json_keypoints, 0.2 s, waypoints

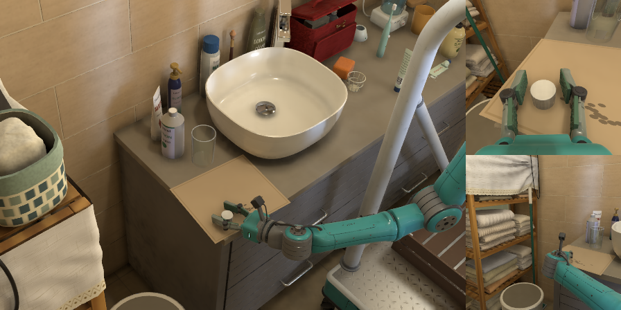R 797 -431 22, 26 -95 -20, -97 -26 0, 48. Camera 1556 333 1340, -50 -49 -71, -75 66 7
{"arm": {"points": [766.6, -317.8, 45.1, 830.1, -422.6, 21.5, 764.2, -440.3, 21.5]}}

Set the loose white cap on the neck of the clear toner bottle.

{"arm": {"points": [766.8, -318.7, 58.8, 829.0, -420.7, 23.1, 763.1, -438.2, 23.2]}}
